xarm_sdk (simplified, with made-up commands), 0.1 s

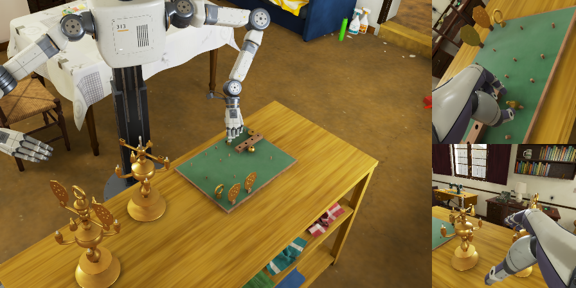R 550 -425 1178, 2 69 -72, 79 44 44, 96, tips 15 -12 123, 21 106 124, 4 106 125, -13 107 122, -28 104 102. L 385 339 878, 0 0 -100, -96 27 -1, 17, tips 15 -24 125, 15 -69 126, 7 -44 74, -10 -40 66, -21 -39 59. Base. Camera 1721 -324 2156, -68 31 -66, 38 93 4
right.set_servo_cartesian([550.2, -425.4, 1178.4, 148.9, -32.3, 136.9])
right.set_gripper_position(850)
right.move_thumb(15.0, -12.0, 123.1)
right.move_index(21.1, 105.7, 124.2)
right.move_middle(4.0, 106.3, 125.3)
right.move_ring(-12.5, 106.7, 121.6)
right.move_little(-28.1, 104.4, 102.2)
left.set_servo_cartesian([385.2, 339.3, 877.7, -179.7, -0.2, -105.7])
left.set_gripper_position(153)
left.move_thumb(15.4, -24.4, 124.8)
left.move_index(15.1, -69.4, 125.6)
left.move_middle(6.5, -43.8, 74.2)
left.move_ring(-10.2, -40.4, 66.3)
left.move_little(-21.2, -39.4, 59.3)
base.move(0.0, 0.0, 0.0)

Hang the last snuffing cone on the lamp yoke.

right.set_servo_cartesian([550.3, -425.4, 1178.4, 148.9, -32.3, 136.9])
left.set_servo_cartesian([384.5, 339.7, 857.9, -179.7, -0.1, -105.6])
left.set_gripper_position(149)
left.move_thumb(15.5, -24.4, 124.8)
left.move_index(15.0, -69.3, 125.7)
left.move_middle(6.5, -43.9, 74.4)
left.move_ring(-10.3, -40.5, 65.8)
left.move_little(-21.7, -39.3, 58.7)
base.move(-0.1, 0.0, 0.0)
